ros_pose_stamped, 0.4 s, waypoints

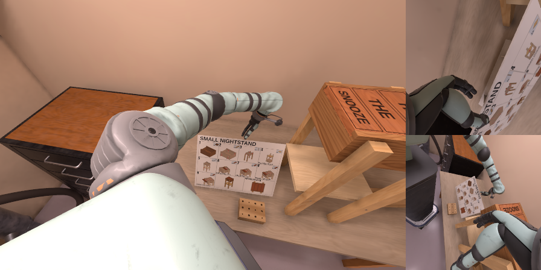R 430 -130 1345, -4 -35 -93, 14 92 -35, 81, tips 13 -10 104, 18 89 104, 3 89 105. L 482 369 996, -70 -13 -70, -53 -55 64, 46, tips 13 -10 104, 18 -69 105, 4 -69 105. Base. Head 56 49. Camera 38 66 1577, 36 55 -75, 83 -55 0
right_pose: {position: {x: 0.4305, y: -0.1301, z: 1.3455}, orientation: {x: -0.071, y: -0.981, z: 0.181, w: 0.005}}
right_gripper: {position: 0.0806}
right_thumb: {thumb_x: 0.0128, thumb_y: -0.0096, thumb_z: 0.1035}
right_index: {index_x: 0.0175, index_y: 0.0889, index_z: 0.1041}
right_middle: {middle_x: 0.0029, middle_y: 0.0888, middle_z: 0.1051}
left_pose: {position: {x: 0.4820, y: 0.3685, z: 0.9958}, orientation: {x: 0.824, y: -0.412, z: -0.309, w: 0.235}}
left_gripper: {position: 0.0462}
left_thumb: {thumb_x: 0.0127, thumb_y: -0.0100, thumb_z: 0.1044}
left_index: {index_x: 0.0180, index_y: -0.0689, index_z: 0.1055}
left_middle: {middle_x: 0.0039, middle_y: -0.0686, middle_z: 0.1048}
base: {forward: 0.0000, left: 0.0000, turn_left: 0.000}
head: {pan: 0.985, tilt: 0.852}

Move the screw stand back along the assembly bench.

right_pose: {position: {x: 0.4305, y: -0.1305, z: 1.3454}, orientation: {x: -0.071, y: -0.981, z: 0.181, w: 0.005}}
right_thumb: {thumb_x: 0.0127, thumb_y: -0.0097, thumb_z: 0.1038}
right_index: {index_x: 0.0175, index_y: 0.0890, index_z: 0.1049}
right_middle: {middle_x: 0.0029, middle_y: 0.0887, middle_z: 0.1051}
left_pose: {position: {x: 0.5046, y: 0.3362, z: 1.0370}, orientation: {x: 0.851, y: -0.442, z: -0.195, w: 0.207}}
left_gripper: {position: 0.0460}
left_thumb: {thumb_x: 0.0124, thumb_y: -0.0105, thumb_z: 0.1045}
left_index: {index_x: 0.0180, index_y: -0.0692, index_z: 0.1054}
left_middle: {middle_x: 0.0039, middle_y: -0.0687, middle_z: 0.1048}
